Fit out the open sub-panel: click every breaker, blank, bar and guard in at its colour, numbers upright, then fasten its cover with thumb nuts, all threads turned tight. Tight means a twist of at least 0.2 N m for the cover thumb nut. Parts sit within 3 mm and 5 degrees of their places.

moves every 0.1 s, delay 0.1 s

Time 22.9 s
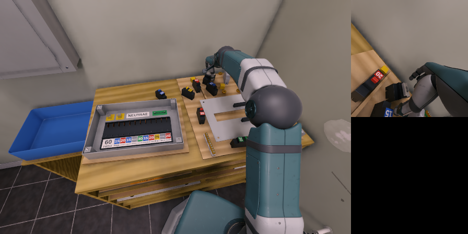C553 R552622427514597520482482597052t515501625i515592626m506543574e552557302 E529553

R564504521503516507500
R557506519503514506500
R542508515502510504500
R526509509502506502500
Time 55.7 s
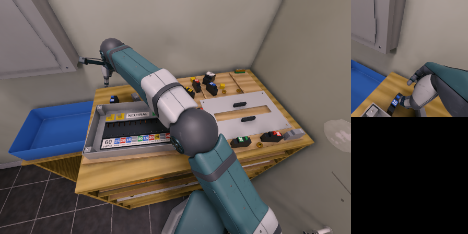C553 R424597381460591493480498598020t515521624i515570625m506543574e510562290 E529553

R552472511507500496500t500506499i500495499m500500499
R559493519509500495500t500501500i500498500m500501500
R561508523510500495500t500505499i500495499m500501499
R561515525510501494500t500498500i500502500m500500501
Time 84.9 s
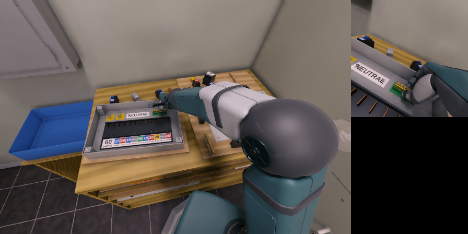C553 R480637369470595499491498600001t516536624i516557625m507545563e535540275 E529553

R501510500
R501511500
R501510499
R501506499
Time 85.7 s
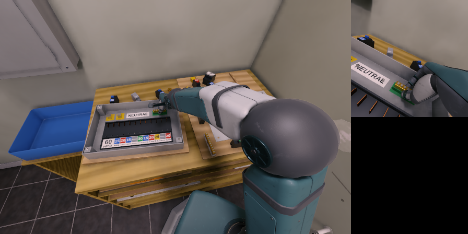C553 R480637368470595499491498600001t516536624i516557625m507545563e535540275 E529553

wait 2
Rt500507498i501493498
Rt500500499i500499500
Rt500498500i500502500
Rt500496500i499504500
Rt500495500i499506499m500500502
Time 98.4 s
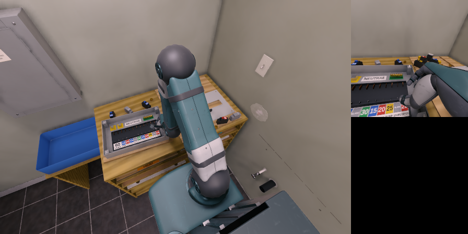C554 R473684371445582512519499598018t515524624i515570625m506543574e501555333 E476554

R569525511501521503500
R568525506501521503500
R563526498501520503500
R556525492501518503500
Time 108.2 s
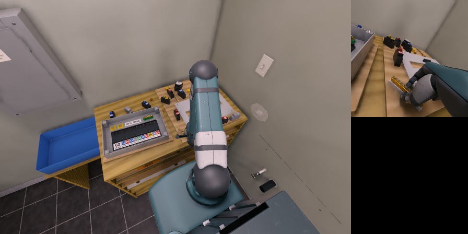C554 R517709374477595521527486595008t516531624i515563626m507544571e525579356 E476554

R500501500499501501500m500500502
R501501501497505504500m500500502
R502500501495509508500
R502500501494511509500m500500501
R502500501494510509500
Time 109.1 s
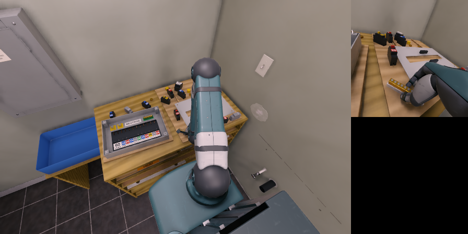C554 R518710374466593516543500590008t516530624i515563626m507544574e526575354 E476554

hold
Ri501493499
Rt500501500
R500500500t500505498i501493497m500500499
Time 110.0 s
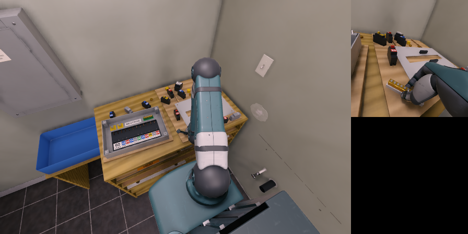C554 R518709374466593516543500590002t515533625i516556626m507544571e526575354 E476554

hold
Rt501507498m500500497
R500501501499497498500
R499501501498494495500
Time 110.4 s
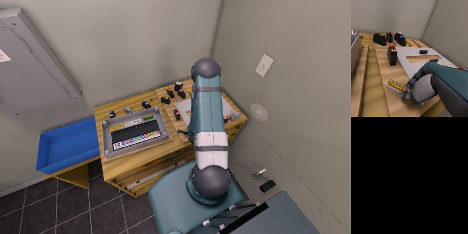C554 R518709374466593516543500590002t515533625i516556626m507544567e526575354 E476554

R498501502496488491500m500501498
R498501502495483487500
R498501502496480485500
R497501501497480486500
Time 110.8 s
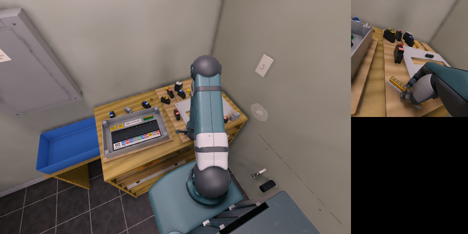C554 R518710374478597506525500597003t517533625i516556626m507545565e525572353 E476554

R498501501498485489500
R499502500498490493500t499506499i501496499
R499501500499495496500t499502500i500499500
Rt499499500i500501500
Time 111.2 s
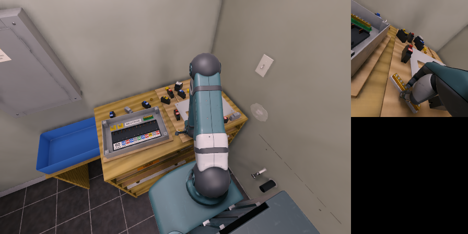C554 R518709374491600500506500600003t519533625i516556626m507545565e524569351 E476554

Rt499497500i500503500
Rt499495500i500505500
hold
R499501500500500500500i499503500
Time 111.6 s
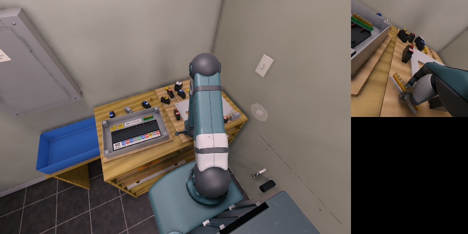C554 R517709374492600500506500600007t518530625i516558626m507545565e524569351 E476554

Rt499501500i499503500m500500502
Rt498502499m500498504
Rt498503499m500499503
Rm500498505
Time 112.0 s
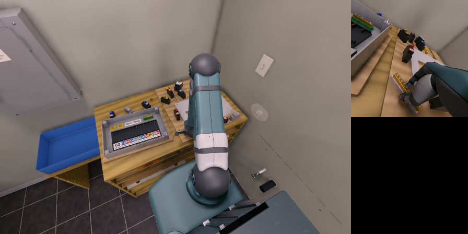C554 R517710374492600500506500600009t517529625i515563626m507544567e523570351 E476554

Rt499501500
R501500500501501501500
R501499499505506504500t499501500m499500502
R502499498509511509500
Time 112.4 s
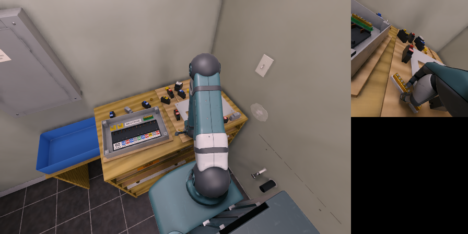C554 R517710374491600501506500600008t516530624i515563626m507543571e524570351 E476554

R502500497511514512500m500501502
R502501497511513512500
R501501498507508507500
hold
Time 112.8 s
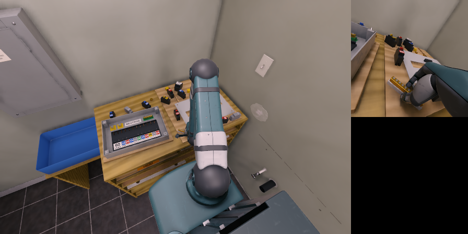C554 R517709374477596519526487596008t515530624i515563626m507543573e525577355 E476554

hold
R501500499502504504500
R501501499503508508500t500505500i501493500m499500501
R501501499502506506500
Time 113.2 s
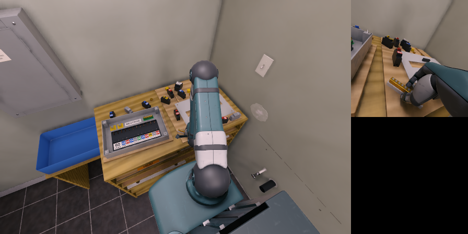C554 R518709374474594523531486594008t515531624i515563626m507543573e525579356 E476554

Rt500505500i501492499
Rt500501500i500496499
Rt500505498i501492497m500500499
Rt500507497i501491497m501500497
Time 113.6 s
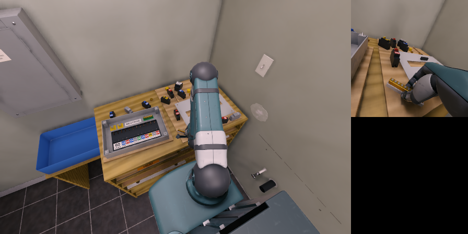C554 R518709374471593525535486593003t515533625i516558626m506543574e525581357 E476554

R500499500t501509497
R500494500m500500497
R500487500m500500497
R500482500t501508498m500500497
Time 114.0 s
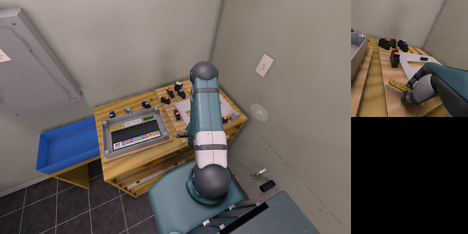C554 R518708373471593524535486593001t515534624i516557626m506544571e525580356 E476554

R500482500
R500488500m500500497
hold
hold
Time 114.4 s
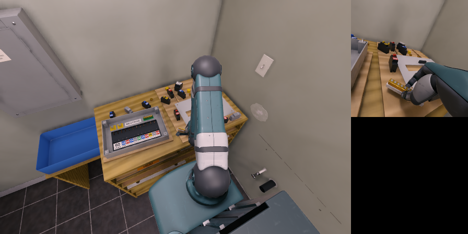C554 R518702374471593525535486593001t515534624i516557626m507544568e525573353 E476554

Rm500500497
R500499501t501509497i501491497m500501498
R499493504t501511497i502489497m500501498
R496486508t501512497m500501498
R488476515500497500500i502489496
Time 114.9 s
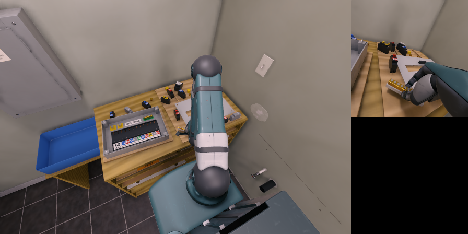C554 R518702374471593525535486593002t515534624i516557626m507544565e525571352 E476554

R477468522499494500500
R460471522498489500500m500500499
R446479519498486500500
R438488515498484499500
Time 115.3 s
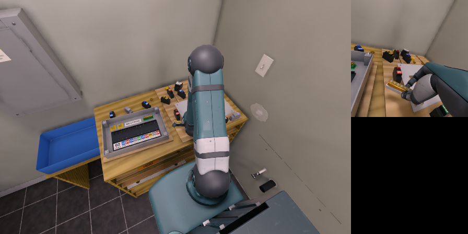C554 R511691381470593522529487595001t515534624i516556626m507545563e520558342 E476554

R435495512498484499500
R434499509498485499500
R433500508498485499500
R433500508498486499500
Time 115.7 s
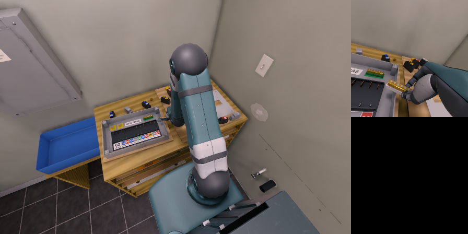C554 R482687387467594510504490599001t514534624i516556626m507545563e507555336 E476554

R432500508498487499500t503511497
R432501508498488499500
R433501508498488499500
R434504508499489499500
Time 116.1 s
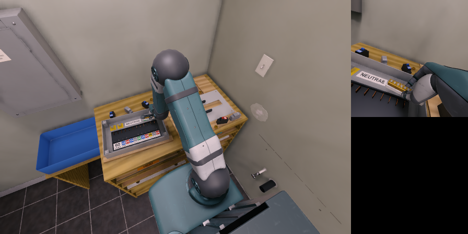C554 R458687390468595502487493599001t515534625i516556626m507545563e495558334 E476554

R436510507499490499500
R446522506499492499500
R459531504499495500500
R477530502
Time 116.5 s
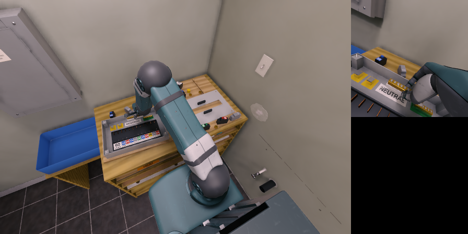C554 R429692394471595494470497595001t516534625i516556626m507545563e484568335 E476554

R491522500500499501500
R499512500
R501504500
R501501500500500500500
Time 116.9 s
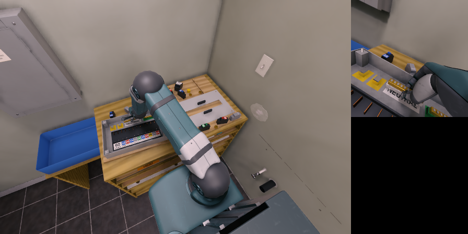C554 R423701394471595493468497595002t516534625i516556626m507545563e479576337 E476554

hold
R501500500
R502502500
R502505500
R502507500
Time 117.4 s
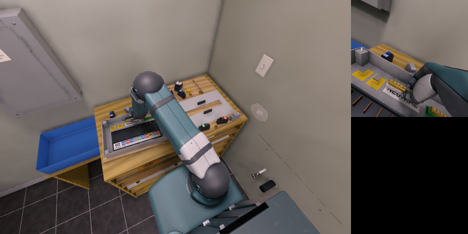C554 R423702394471595493468497595001t516534625i516556626m507545563e479577338 E476554

R501507500
hold
R500502500
R500500500
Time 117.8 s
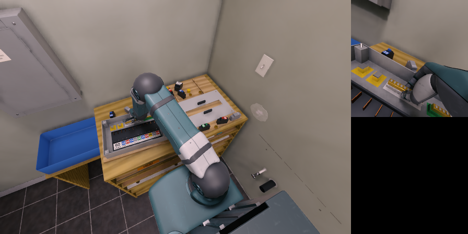C554 R424704394471595493468497595001t516534625i516556626m507545563e478579339 E476554

hold
hold
hold
R500501500t503515495i502487496
R500503500t503516494i502487495
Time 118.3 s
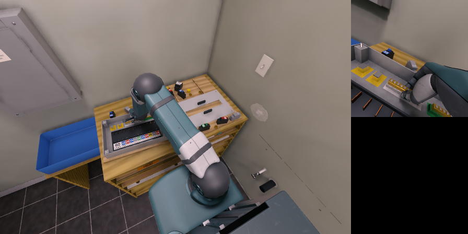C554 R423705394471595493468497595001t516534625i516556626m507545563e478579339 E476554

R500505500
R500506500t502515495i502485495
R500508499500500500500
R501510499
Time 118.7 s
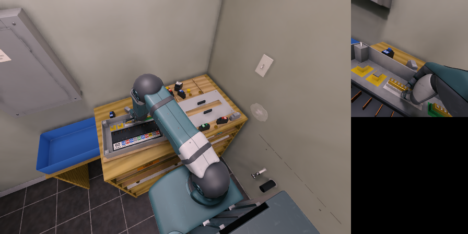C554 R423706394470595494468496595001t516535624i516556626m507545563e478580339 E476554

R501511499
R501510499t501515495i503485494
R500506499
R500503499
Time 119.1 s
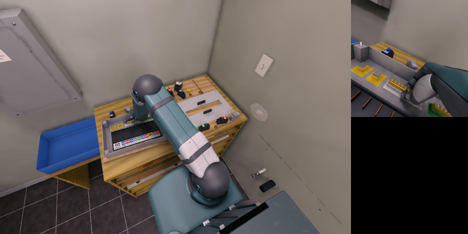C554 R423706395470595494468496595001t516535624i516556626m507545563e477581340 E476554

R500499499
R500496499
R500496499
hold
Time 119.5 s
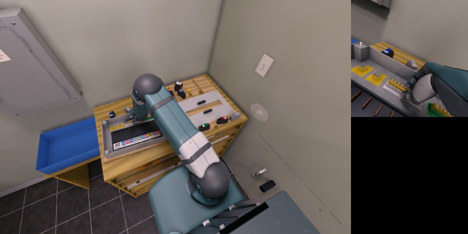C554 R424705394471595493468497595001t515535624i517556626m507545563e478580339 E476554

hold
Rt501507498i501492497
Rt500499500i500499500
Rt500498500i500502500
Rt500496500i500504500
Rt500494500i499508499m500500502
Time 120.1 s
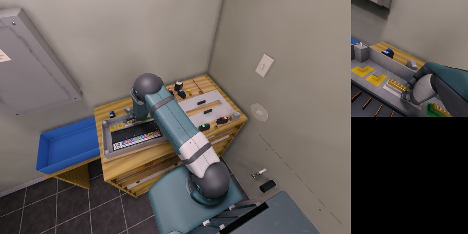C554 R424705394471595494468497595003t515533624i517558626m507545563e478579339 E476554

Rm500497504
Rt500498500i499504499m500500505
Ri499501500m500498505
Rm500500507
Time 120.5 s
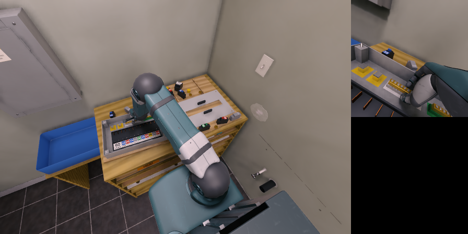C554 R424705394471595493468497595011t515528624i516565625m507543566e478579339 E476554

hold
Ri500499500m500501504
hold
Rm499500502
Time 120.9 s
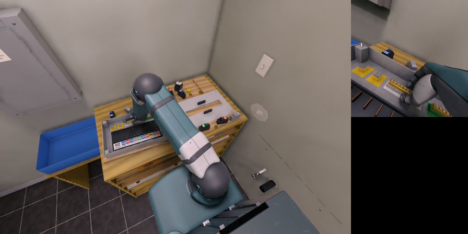C554 R424705394471595493468497595010t515529624i515565626m507543573e478579339 E476554

R500496500
R500488500
R500474500t500488500i500512500
R500458500t500482500i500518500
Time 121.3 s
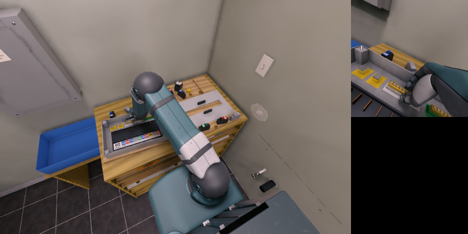C554 R424701394471595493468497595010t515529624i516565626m506543574e479577338 E476554

R500445500t500484500
R500437500
R498436504501498498500
R495440510502495495500
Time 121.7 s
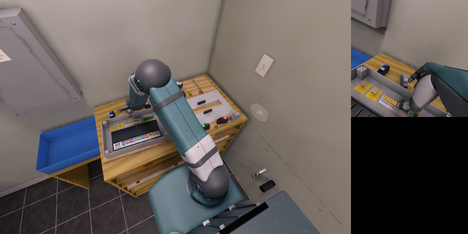C554 R423678394471595494468496595035t515512624i516582626m506543575e485562331 E476554

R490465520505490491500
R484504531508484487500
R481537537509480484500
R481552537509480484500
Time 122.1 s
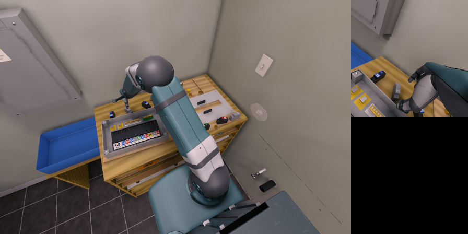C554 R419669404486599498451495587036t515511624i516582626m506543575e487559329 E476554

R484553534508481486500
R486550531508482487500
R489542525507485490500
R492530517505490494500
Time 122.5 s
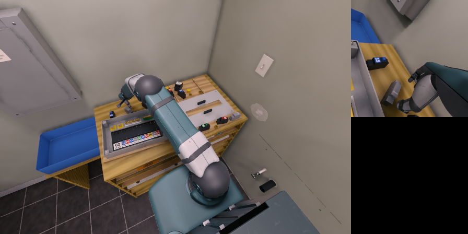C554 R413690418506600508428499570036t515511624i516582626m506543575e478582341 E476554

R496516509503495497500
R499506503501498499500
hold
hold
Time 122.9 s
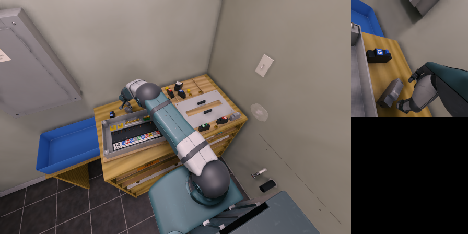C554 R412696422510599511424500565036t515511624i516582626m506543575e476593343 E476554

R497505495501498500500
R494510491501497500500
R495514492
R498513496500499500500
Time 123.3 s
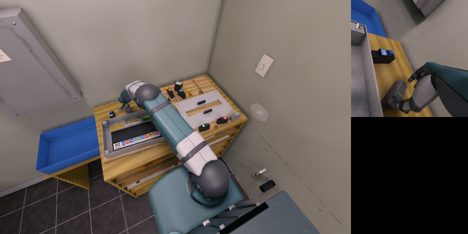C554 R410699420510599513422500563036t515511624i516582626m506543575e475594343 E476554

R500508499
hold
hold
Rt500506500i500495500
hold
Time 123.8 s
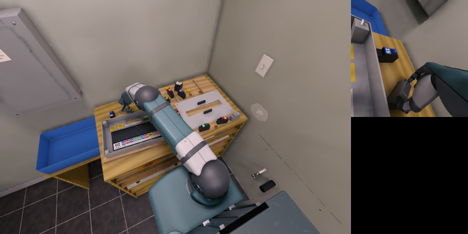C554 R410702419510599513422500562036t515511624i516582626m506543575e474596343 E476554

hold
Rt500504500i500495500
Rt500504500i500495500
Ri500495500
Rt500501500i500498500
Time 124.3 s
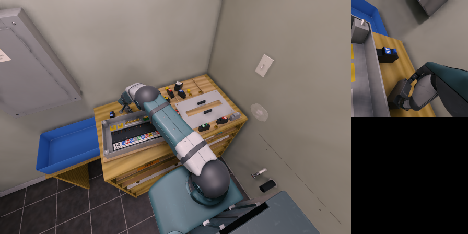C554 R410702419510599513422500562028t515517624i516577626m506543575e474596343 E476554

Rt500505499i500494499m501500498
Rt501510498i501490498m501500497
hold
Rt501512498i501489498m500500497
Rm500500497
Rm500500497
Rm500500497
hold
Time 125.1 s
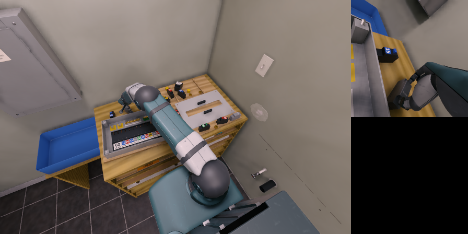C554 R410702419510599513422500562025t515518624i515574625m507543569e475596343 E476554

R500501500m500500497
R500504500499502501500
R500507501497505502500m500500497
R502507502493513506500
R503507503489521511500
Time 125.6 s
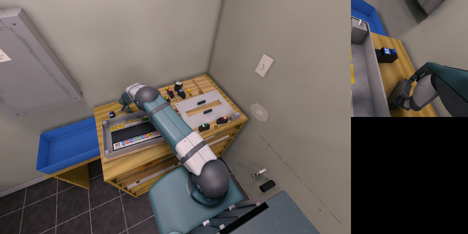C554 R410702419509599512423499564025t515518624i515574625m507543566e474597344 E476554

R504507503488526514500t503511499m500501498
R505506502489526515500
R504506500492521513500t506511499
R504506500494515509500t504508499i500493499
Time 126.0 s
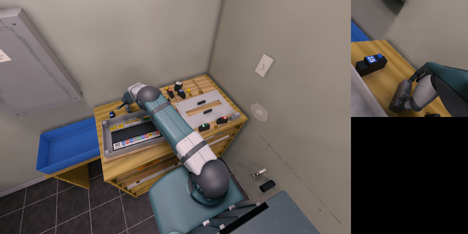C554 R410703420491599496449499586026t512518624i516574625m507544563e476597345 E476554

R503503500497508505500t501503500i500497500
R502501500t499499500i500501500m500500501
R501500500t499497500i500503500
hold
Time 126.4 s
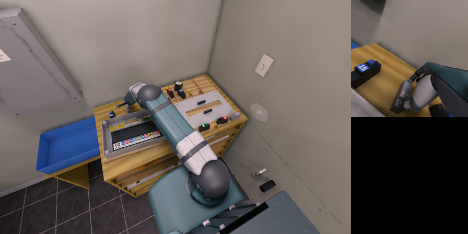C554 R410703420481598493461500592027t513518624i516575625m507544563e476596345 E476554

R500500500501496497500t500498500
R499499499502493495500t503506500i499496500m500499511
R498499499502495496500t503506500
R499499500
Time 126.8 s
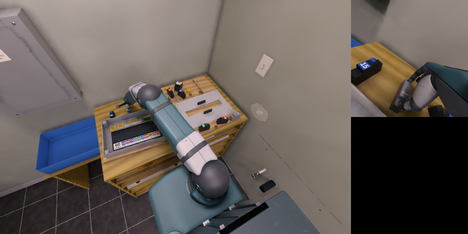C554 R411703419485599493457500590029t512516624i516577625m507544566e476596344 E476554

Rt501502500m500501502
R500500500500500500500t500505499i501493499m500501498
R500500500t500509498i502489498m500500497
R500498500t500510498m500500497
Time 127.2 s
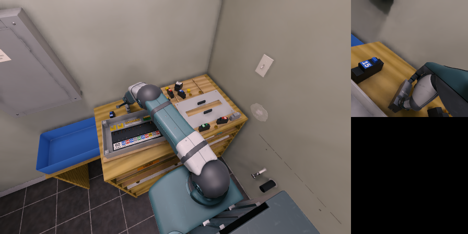C554 R411702419486599493455500589027t514518624i515576625m507543574e476596344 E476554

R500493500t500511498i501489498m500500497
R500487500t500511499m500500497
R500482500m500500497
R500482500m500500497
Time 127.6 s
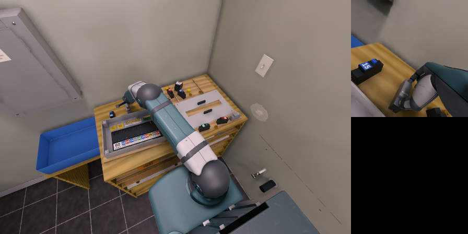C554 R410700419486599493455500589026t514518624i515574625m507544570e477594344 E476554

R500488500
Rm500500497
hold
Rm500500497
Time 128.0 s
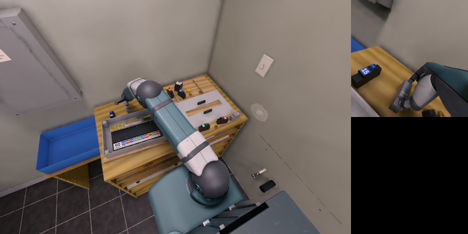C554 R410695419486599493455500589026t513518624i515574625m507544566e477590343 E476554

R501499500
R501492500
R502482499m500501499
R508466494
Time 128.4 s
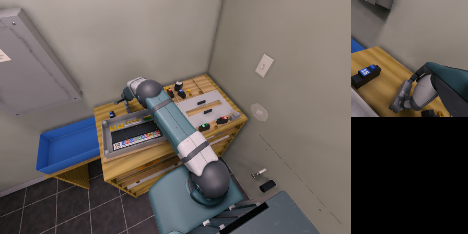C554 R411693419486599494455500589026t513518624i515574625m507544564e477589343 E476554

R517456487500501500500
R532460477499502500500
R545474467499503500500
R552491461499504500500
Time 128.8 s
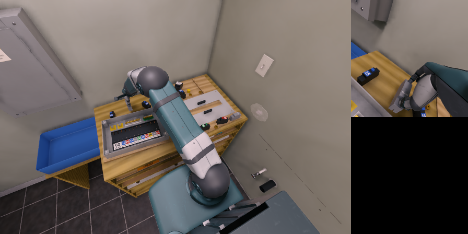C554 R420677413486599494457500590026t513518624i515574625m507545563e483572338 E476554

R555503459499504500500
R555510459499505500500
R554513460499505499500
R551518463499505499500
